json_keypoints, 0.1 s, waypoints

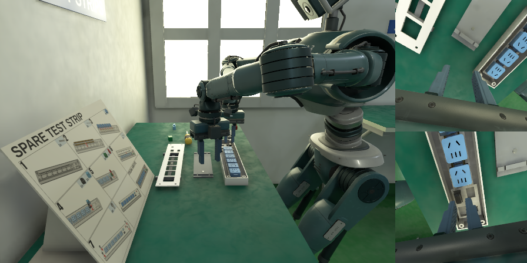R 326 -131 51, 0 1 -100, 100 0 0, 18. L 420 151 87, 0 0 -100, -93 -36 1, 43. Base. Camera 453 887 402, 0 -96 -30, -100 0 0
{"right": {"points": [326.5, -132.0, 171.3, 307.2, -130.8, 51.4, 344.9, -130.7, 51.2]}, "left": {"points": [420.5, 151.8, 206.9, 390.7, 140.1, 87.1, 449.2, 162.4, 86.7]}, "base": [0.0, 0.0, 0.000]}

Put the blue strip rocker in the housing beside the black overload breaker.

{"right": {"points": [357.1, -161.4, 181.3, 332.3, -160.8, 61.5, 380.0, -160.6, 61.1]}, "left": {"points": [421.2, 152.0, 206.9, 391.4, 140.4, 87.1, 449.9, 162.6, 86.7]}, "base": [-0.1, 0.0, 0.000]}
